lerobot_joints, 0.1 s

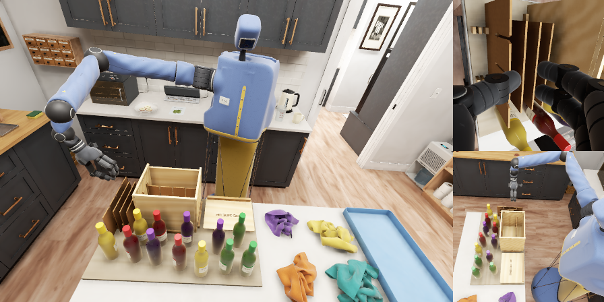R joints 109 58 -120 92 -69 38 15, 737 -408 280, -18 47 -87, -30 81 50, 17, tips 0 -21 177, 15 19 178, -15 19 178. Torso joints 856. Base. Camera 1250 305 1016, -77 -22 -59, -34 94 9
{"j1.pos": 109.0, "j2.pos": 58.1, "j3.pos": -119.5, "j4.pos": 92.0, "j5.pos": -69.0, "j6.pos": 38.3, "j7.pos": 15.1, "grip.pos": 11, "thumb_x.pos": 0.0, "thumb_y.pos": -20.5, "thumb_z.pos": 176.7, "index_x.pos": 15.2, "index_y.pos": 19.2, "index_z.pos": 178.0, "middle_x.pos": -15.2, "middle_y.pos": 18.9, "middle_z.pos": 177.7, "t1.pos": 855.6, "forward.pos": 0.0, "left.pos": 0.0, "turn_left.pos": 0.0}

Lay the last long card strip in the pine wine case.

{"j1.pos": 105.3, "j2.pos": 58.2, "j3.pos": -119.1, "j4.pos": 91.9, "j5.pos": -65.9, "j6.pos": 36.0, "j7.pos": 15.7, "grip.pos": 11, "thumb_x.pos": 0.0, "thumb_y.pos": -20.4, "thumb_z.pos": 176.2, "index_x.pos": 15.2, "index_y.pos": 19.3, "index_z.pos": 177.6, "middle_x.pos": -15.2, "middle_y.pos": 19.0, "middle_z.pos": 177.6, "t1.pos": 855.9, "forward.pos": 0.0, "left.pos": 0.0, "turn_left.pos": 0.0}
